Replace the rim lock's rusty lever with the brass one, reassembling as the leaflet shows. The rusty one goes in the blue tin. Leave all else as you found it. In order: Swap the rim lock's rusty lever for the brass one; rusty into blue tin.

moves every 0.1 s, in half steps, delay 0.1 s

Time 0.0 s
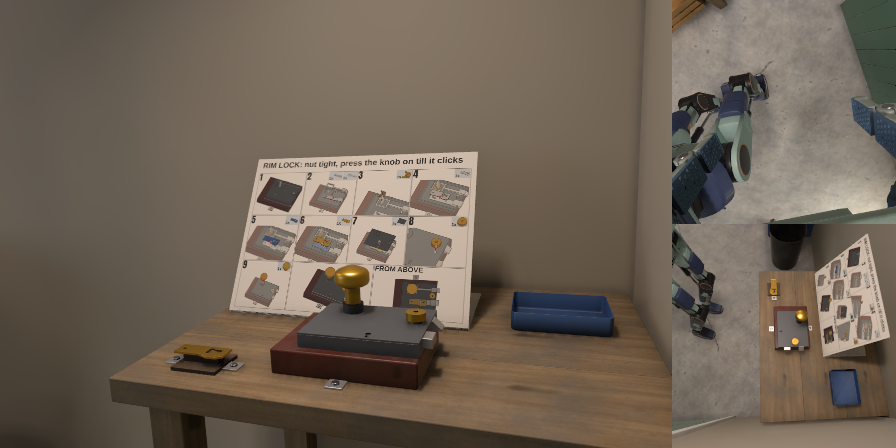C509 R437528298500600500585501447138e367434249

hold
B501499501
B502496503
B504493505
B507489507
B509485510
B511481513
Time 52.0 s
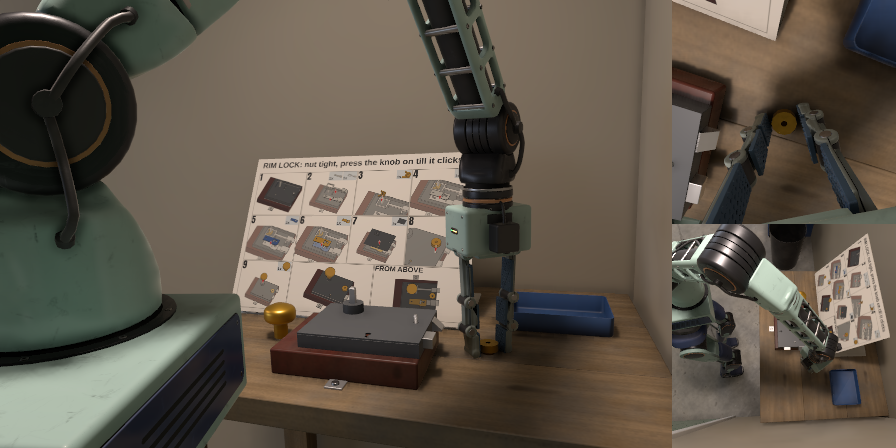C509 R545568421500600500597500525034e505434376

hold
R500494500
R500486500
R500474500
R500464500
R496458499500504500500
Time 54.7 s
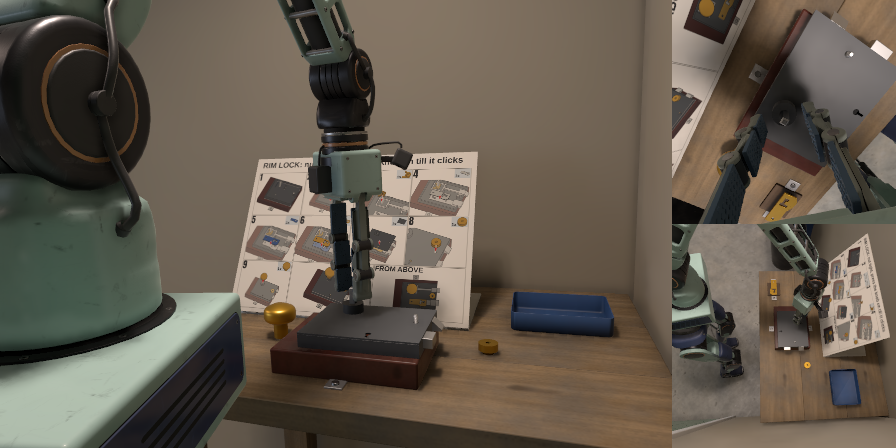C509 R500548431501600500543500410044e468414380

R500514500
R502520500
R500524500
R500520500
R500512500
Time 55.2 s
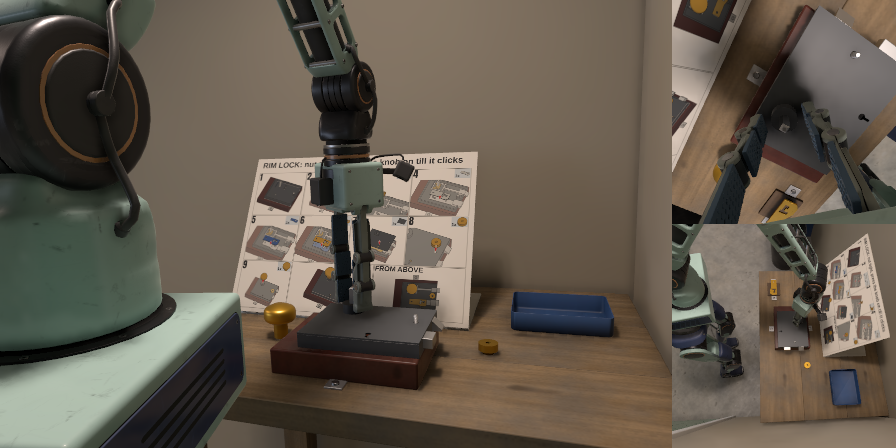C509 R500553431500600500543500410044e470417382

hold
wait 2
R502500500500500500472
hold
R500500500
hold
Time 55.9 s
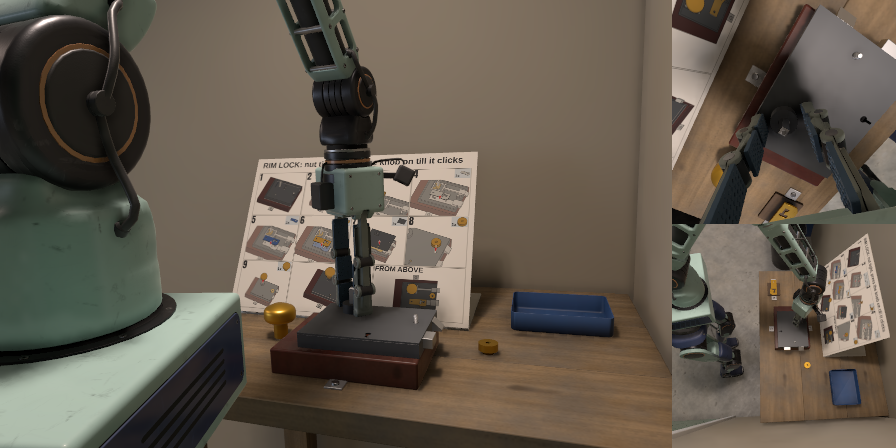C509 R500554431500600500543500410032e470417383

hold
hold
hold
hold
hold
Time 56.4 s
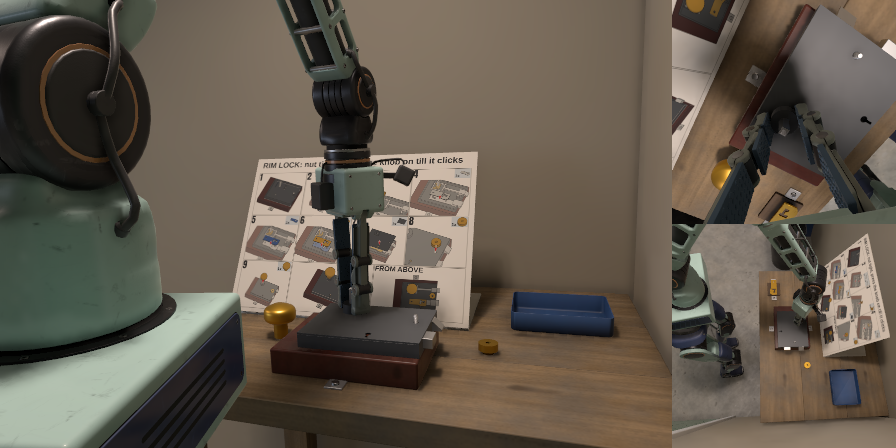C509 R500554431500600500543500410029e470417383

hold
R500496500
R500492500
R500484500
R500474500
R500464500
R500456500
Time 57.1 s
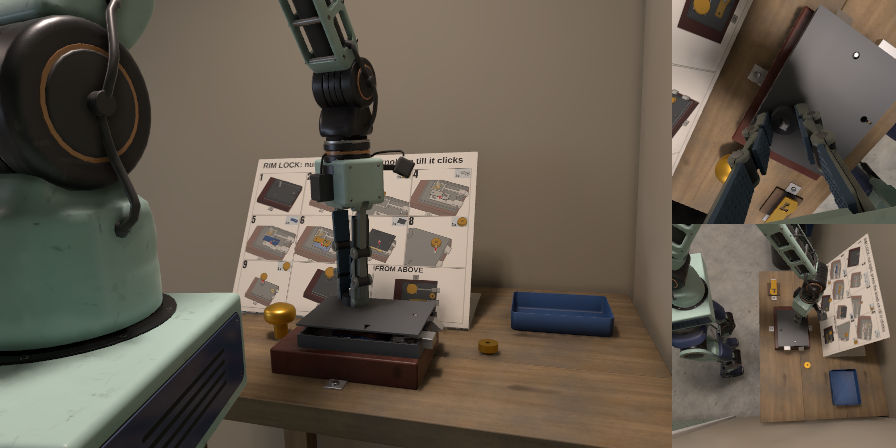C509 R500549431499600500543501410029e469415380

R502450500
R503452497
R510460491
R522470482
R542490469
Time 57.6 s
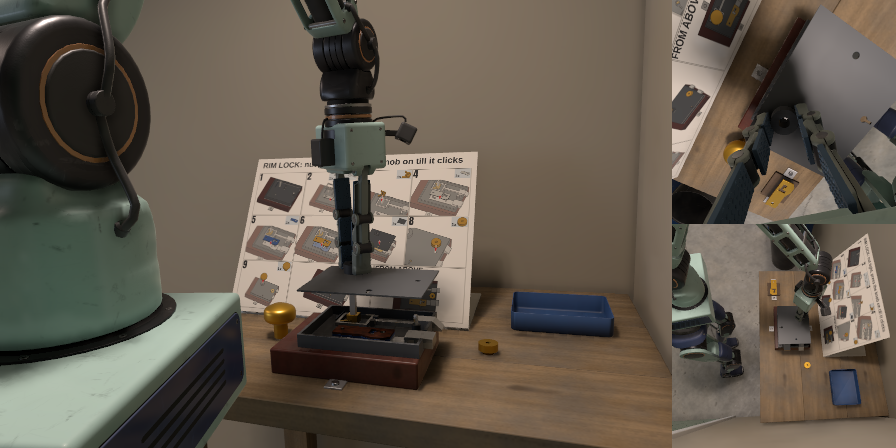C509 R502538429500600501543501410029e467411373

R558508457
R567520447
R575526443
R575528443498500499500
R575528443
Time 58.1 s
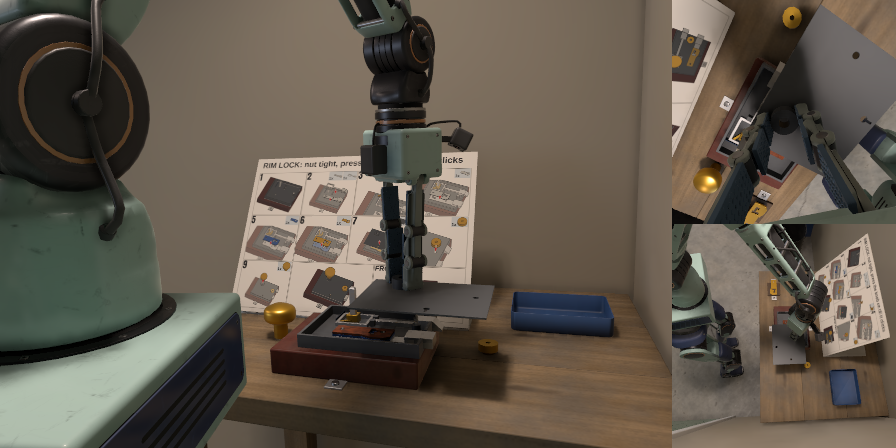C509 R521544415499600500544501410029e476413371

R575526445
R573528445
R564536450
R552542461
R533552474
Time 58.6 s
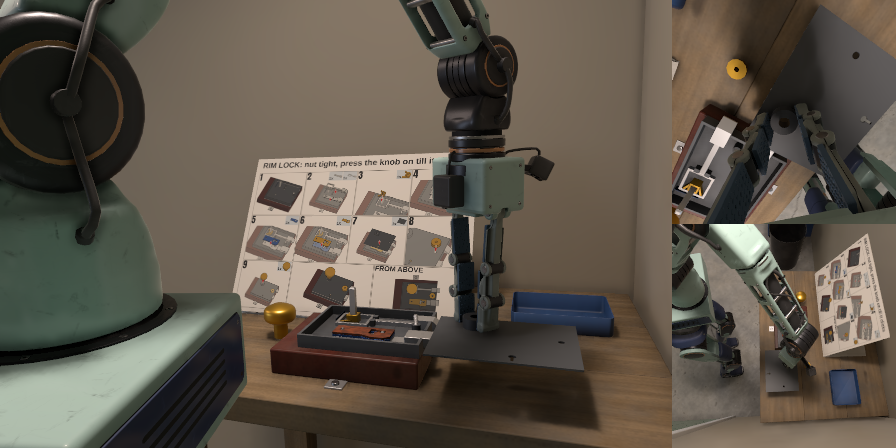C509 R539554401499600500544501410029e489419371

R519560485
R507554496
R500540500
R498522500
R498508499
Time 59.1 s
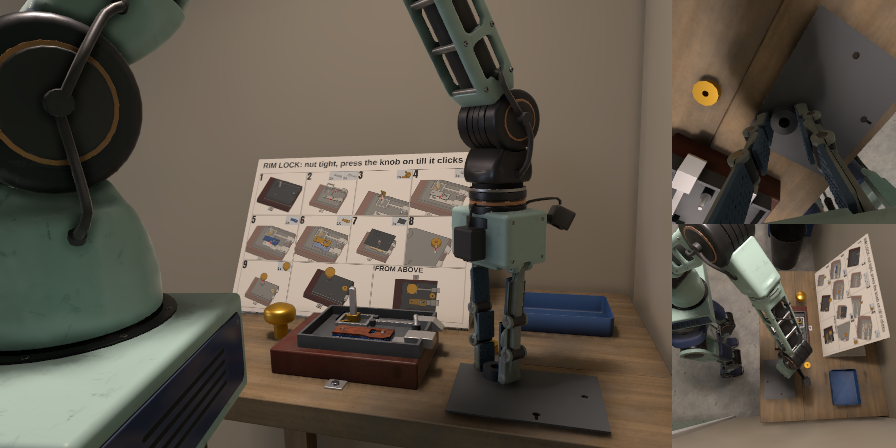C509 R541567400500600500543500410029e497426375

R500500498
hold
R500500500
hold
R500502500500500500511
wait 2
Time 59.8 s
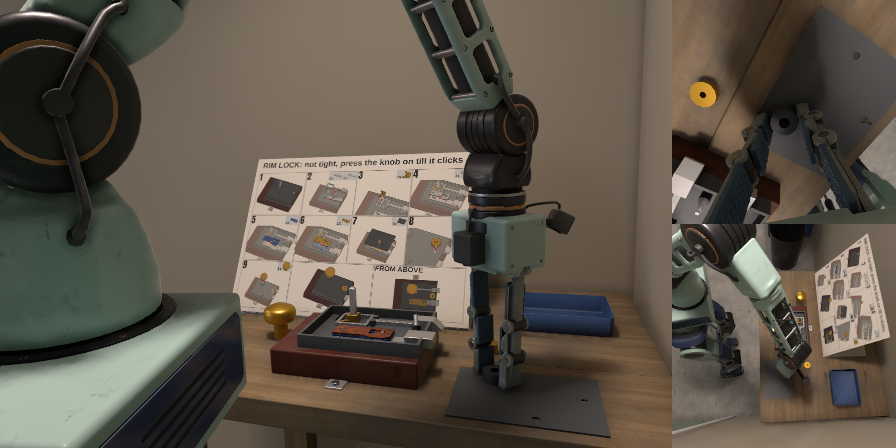C509 R541567399500600500543500410041e497426375

hold
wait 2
R500494500
R500486500
R500474500
R498462500
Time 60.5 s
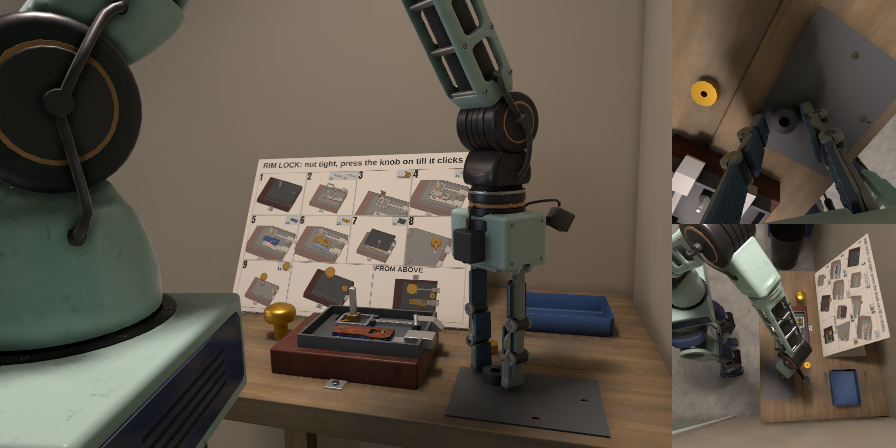C509 R541565399500600500543500410040e495424374

R496456501500502500500
R493454504500506500497
R478456510500514500500
R457464517500524500496
R436472524498534500500
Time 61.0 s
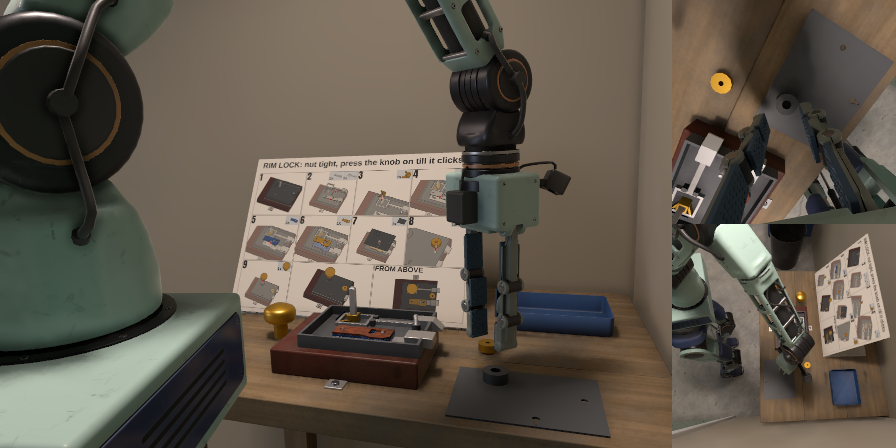C509 R538553401500600500536500407036e486417371

R423476529498542500500
R413480533500548502500
R410480534500550502500
R411482532500550500497
R415486531500546500500
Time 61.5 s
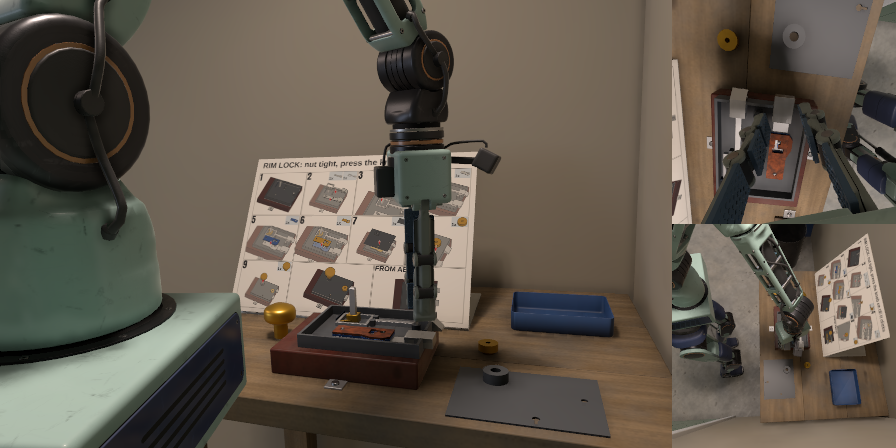C509 R515547409500600500494500400035e469411372

R428498526499540502500
R446512521499532502500
R466526514500520500500
R485534506500508500500
R494530501
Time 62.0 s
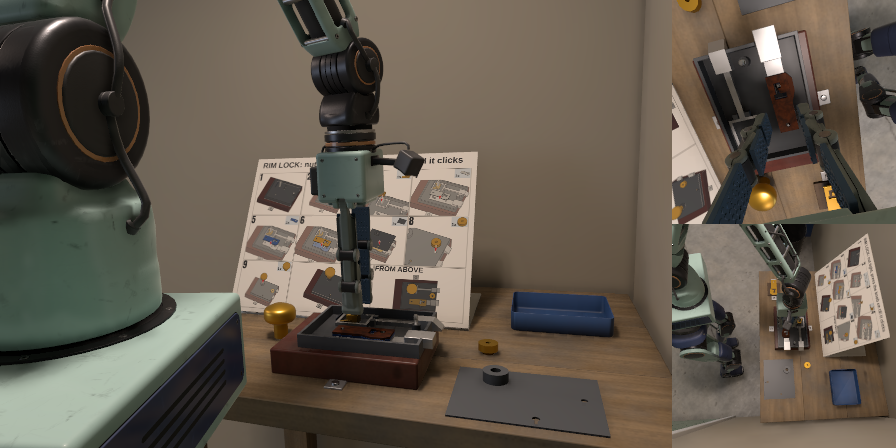C509 R500550415501600500466500406033e463411376

R498522500
R500510500
hold
hold
hold
